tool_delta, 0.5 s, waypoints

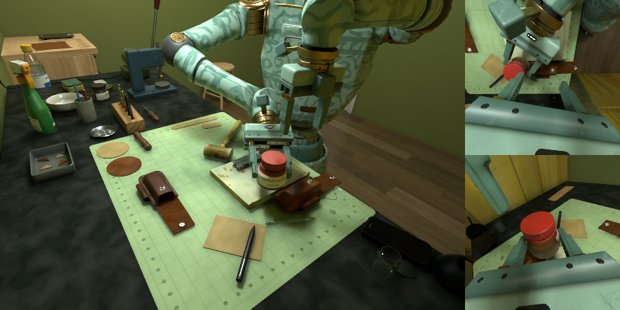R 95 330 429, 2 34 -94, -100 0 -2, 61. L 152 236 468, -1 100 0, 93 1 36, 72. Camera 421, 2 56 83, 100 -3 0

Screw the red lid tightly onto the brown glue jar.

R488445468524501492490 L500500500500500484500
